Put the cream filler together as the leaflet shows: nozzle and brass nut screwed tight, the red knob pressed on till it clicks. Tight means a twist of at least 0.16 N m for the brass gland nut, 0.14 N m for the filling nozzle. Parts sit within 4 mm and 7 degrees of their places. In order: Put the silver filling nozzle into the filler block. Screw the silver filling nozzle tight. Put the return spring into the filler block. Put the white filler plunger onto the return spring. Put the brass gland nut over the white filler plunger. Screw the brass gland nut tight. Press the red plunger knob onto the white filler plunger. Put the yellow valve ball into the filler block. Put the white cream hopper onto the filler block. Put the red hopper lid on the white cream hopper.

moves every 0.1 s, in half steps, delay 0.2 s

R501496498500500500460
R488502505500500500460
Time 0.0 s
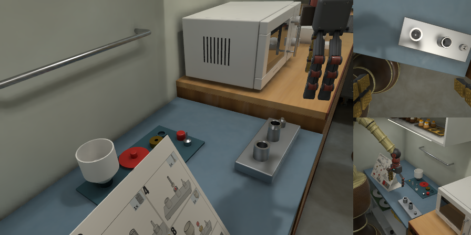C532 R571562370500600500536500593132e580423292

R467514517500500500460
R441528531500502500500
R419540544
R407546549502504501460
R404548547502504501460
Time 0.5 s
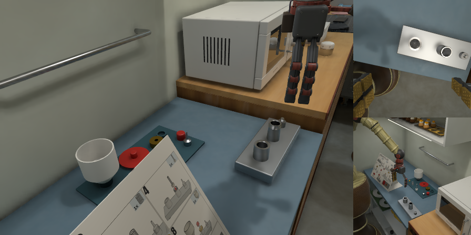C532 R562566376500600499537501593122e576426298

R404546547504504502460
R404546547503504504460
R403544549503504504460
R402544551504504502462
R402544551504504502500
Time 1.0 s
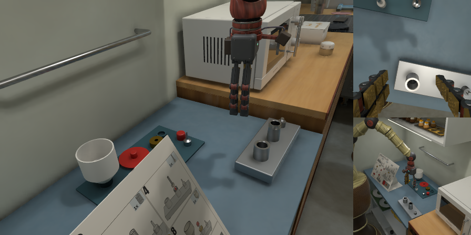C532 R536580390501600499540501592077e562439315

R403550549502504501500
R408552547501504503500
R416552545503504504500
R429548538504504502500
R445542528
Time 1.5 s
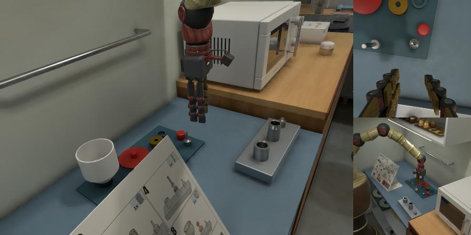C532 R510594404501600499544500590044e546457329

R467534517
R487532507
R499520502
hold
R501498498
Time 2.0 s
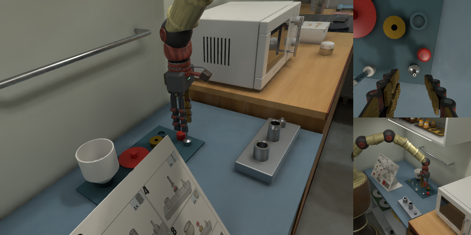C532 R499606410501600500545500589044e538471336

hold
hold
hold
R504494497
R504492497
R502492496
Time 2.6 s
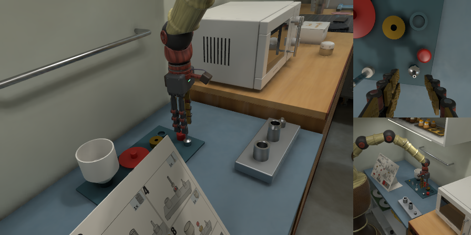C532 R499607410500600500545499589044e538472337

R502494496
hold
hold
R504522500500502500500
R507548504
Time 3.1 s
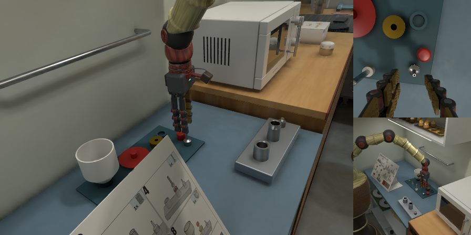C532 R499606410500600500545499589044e538471336

R506564501499502502500
R502560501
R501548498
R500534496
R500514496
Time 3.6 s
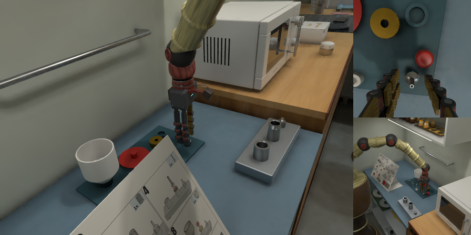C532 R500620411500600500546500589044e537480340

R501502498
hold
hold
R501496498500500500475
hold
hold
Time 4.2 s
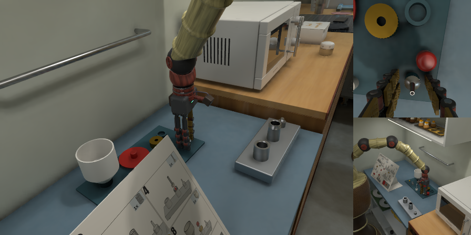C532 R500624411500600500546500589044e536484341

hold
hold
hold
hold
hold
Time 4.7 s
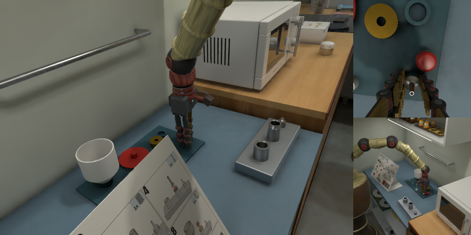C532 R500624411500600500546500589025e536484341

R504492497
R510474498502496501500
R523454503502488501500
R556440509500474500500
R588440512498460499500
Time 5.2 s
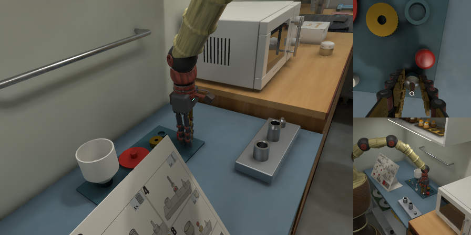C532 R501621411499600501544500590024e537482341

R611448512498450499500
R619460509501442498500
R618466507501436498500
R614466507499432497500
R611462508499432497500
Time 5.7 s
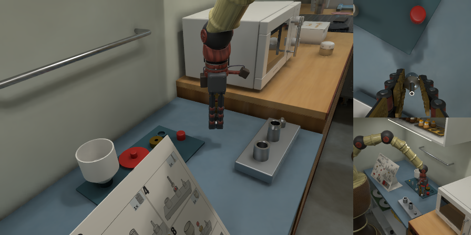C532 R527608414499600501502499600024e551469340

R610458509499432497500
R611450512500434500500
R613452511500436500500
R613464511501442498500
R608480508499450497500
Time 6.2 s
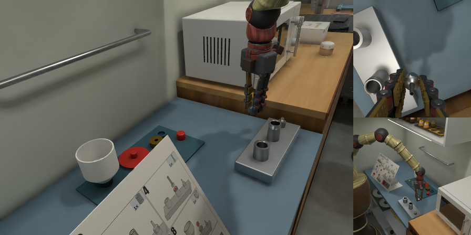C532 R558598417498600500443499582024e569460338

R589504503499462497500
R564524499501474498500
R533534497501486498500
R510532498
R501518498
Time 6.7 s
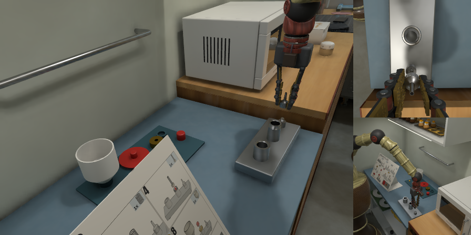C532 R581598418499600500417499556024e582459339

hold
hold
hold
hold
R498500499
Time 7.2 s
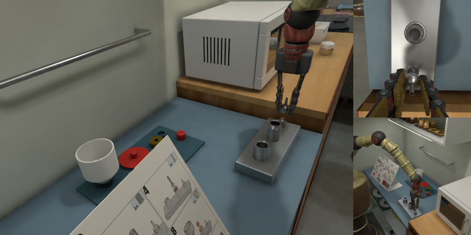C532 R582602418500600500417500555024e582462341

R497502501
R498504499
R501504498
R502506496
R502506496
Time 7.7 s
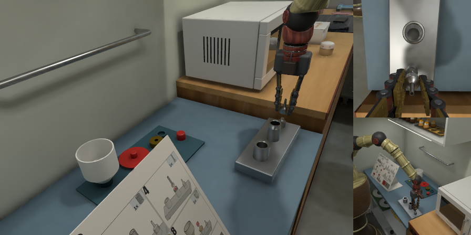C532 R581604418500600500417500555024e582462341

R501506498
R501506498
R501506498
R501506498
R501506498
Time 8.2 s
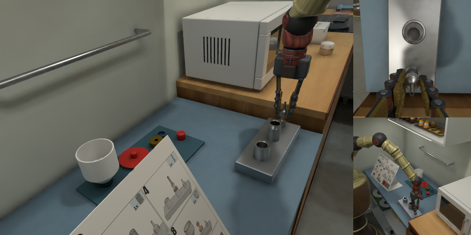C532 R581606418500600500417500555024e582464342

R502506496
R502504496
R501504498
R499506497
R499506497
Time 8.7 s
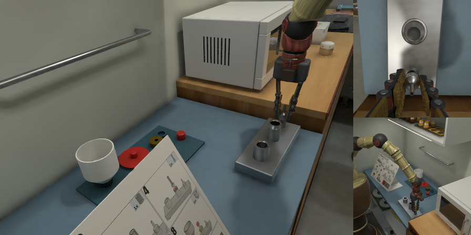C532 R581609418500600500417500555024e582466343

hold
hold
hold
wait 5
R502498496500542500500
R502498496502586501500
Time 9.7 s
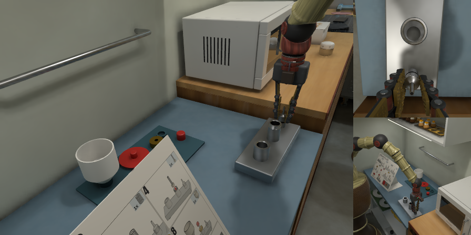C532 R581611418500600500417500555024e582467344

R501498498502604501500
R501498498500604500500
R501498498500604500500
R501498498502604501500
R501498498502604501500
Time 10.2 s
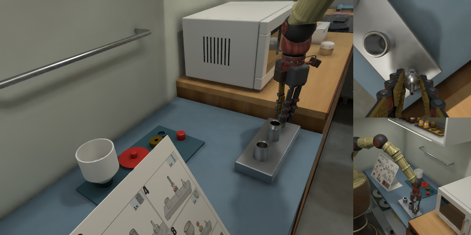C532 R581611418500600500482500598024e582467344

R503498499502602501500
R503498499502602501500
R503498499502604501500
R503498499502604501500
R503498499500604500500
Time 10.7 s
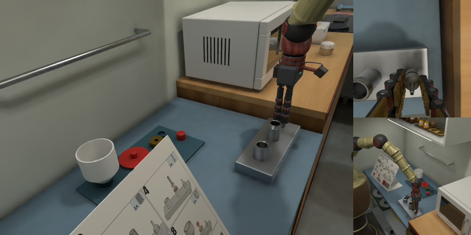C532 R581611418500600500571500571024e582467344

R504498497501604498500
R504498497503604499500
R504498497503604499500
R504498497501604498500
R504498497500604500500
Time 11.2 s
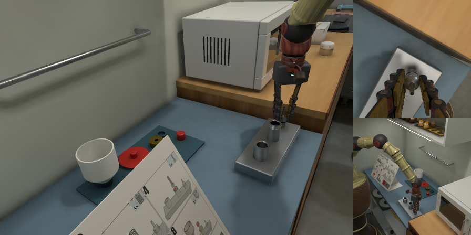C532 R581611418500600500598500481024e582467344

R504498497500604500500
R504498497501604498500
R504498497501604498500
R504498497501604498500
R502498496501604498500
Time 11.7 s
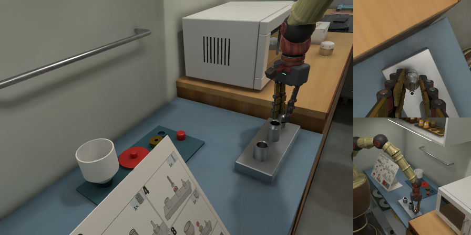C532 R581611418500600500539500408024e582467344

R502498496501604498500
R502498496500604500500
R502498496500602500500
R502498496501602498500
R502498496501604498500
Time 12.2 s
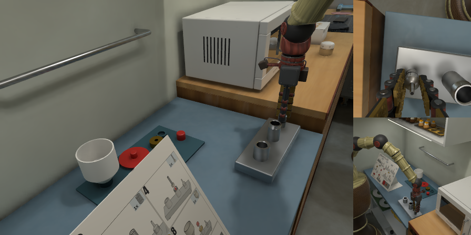C532 R581611418500600499446499416024e582468344

R502498496500598500500
R502498496500560500500
R502498496500522500500
hold
hold
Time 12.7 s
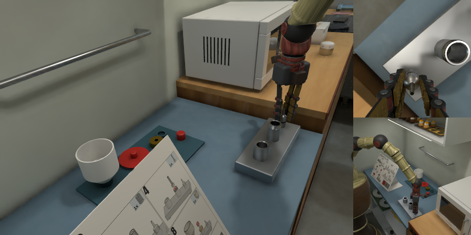C532 R581611418499600499403499476024e582468344

R501496498
hold
hold
hold
R501496498500500500510
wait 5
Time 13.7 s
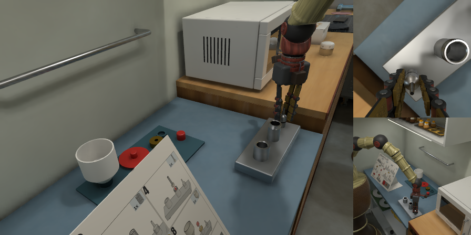C532 R581611418499600499403499477028e582468344

R502496496500498500500
R502498496500462500500
R502498496500418500500
R501498498500394500500
R501496498500390500500
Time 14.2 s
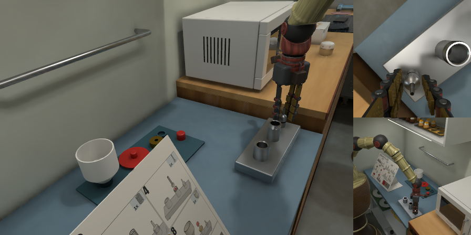C532 R581611418500600499406499466034e582468344

R502496496500388500500
R502496496500388500500
R502496496500390500500
R501496498500390500500
R501496498500388500500
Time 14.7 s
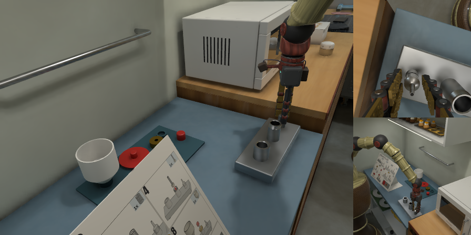C532 R581611418501600499480499402034e582468344

R501496498500388500500
R502496496500390500500
R502498496500390500500
R501498498500388500500
R501496498498388499500
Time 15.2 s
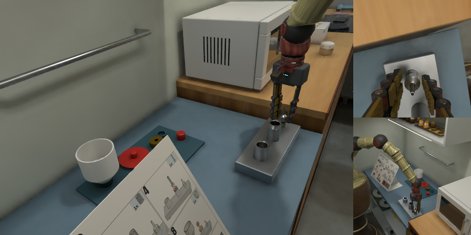C532 R581611418501600500575500434034e582468343

R501496498498390499500
R501496498500390500500
R502496496500390500500
R502496496500388500500
R501496498500388500500
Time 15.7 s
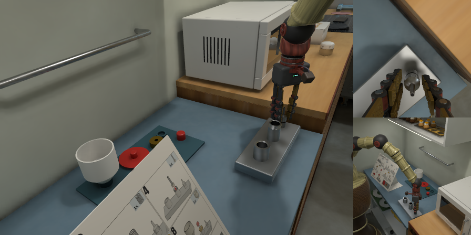C532 R581612418501600500595499531034e582468344

R501496498500390500500
R501496498500390500500
R501496498500388500500
R501496498500388500500
R499496497500390500500
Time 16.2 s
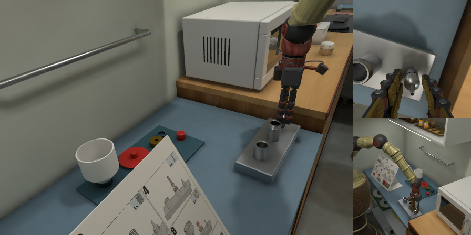C532 R581611418500600501521499598034e582468343

R500496496500390500500
R502496496500388500500
R501496498500388500500
R501496498500392500500
R501496498500428500500
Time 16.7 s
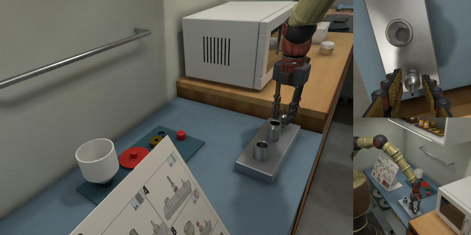C532 R581611418499600500426500567034e582468343

R501496498500472500500
R501496498500494500500
hold
R502496496500500500484
hold
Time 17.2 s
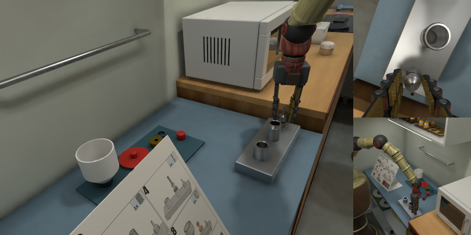C532 R581611418500600500402500519034e582468344

hold
hold
hold
hold
hold
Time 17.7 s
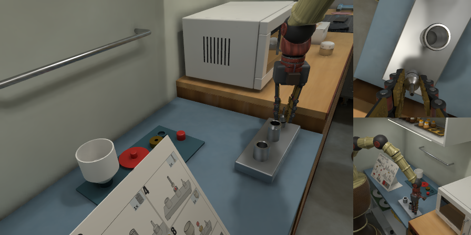C532 R581611418500600499402500519025e582468344

hold
R501496498500504500500
R501496498500538500500
R503496499500582500500
R504496497500606500500
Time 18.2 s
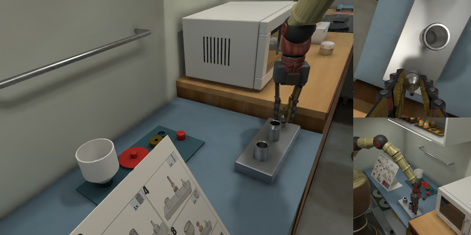C532 R581611418500600499403500524024e582468344

R504496497502610501500
R504496497500610500500
R502496496500612500500
R502496496501612498500
R502496496500612500500
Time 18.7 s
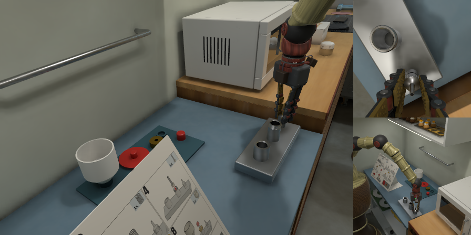C532 R581611418499600500466500594024e582468344

R502496496500610500500
R502496496500610500500
R502496496501612498500
R502496496501612498500
R502496496500610500500
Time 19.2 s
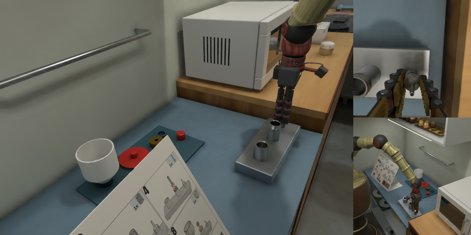C532 R581612418500600500564500577024e582468343

R502496496500610500500
R502496496501612498500
R502496496501612498500
R502496496501610498500
R502496496501610498500
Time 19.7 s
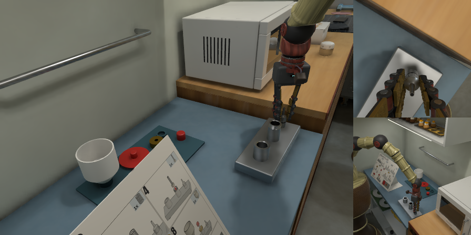C532 R581612418500600500599500483024e582468343

R501496498501612498500
R501496498501612498500
R501496498501610498500
R501496498500610500500
R501496498500612500500
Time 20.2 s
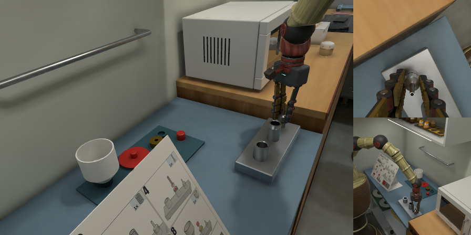C532 R581612418500600500535499406024e582468344

R501496498501612498500
R501496498501612498500
R501496498500610500500
R501496498502610501500
R501496498501608498500
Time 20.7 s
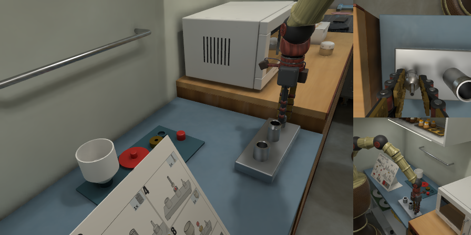C532 R581612418500600499437499423024e582469344

R503496499500574500500
R502496496500530500500
hold
hold
R501496498501500498510
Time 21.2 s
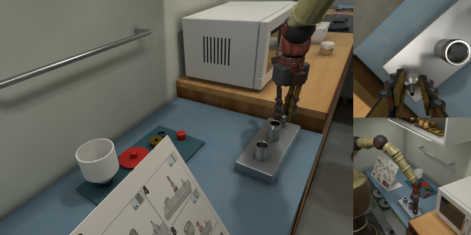C532 R581612418500600499403499476024e582469344

hold
hold
hold
hold
R502496496
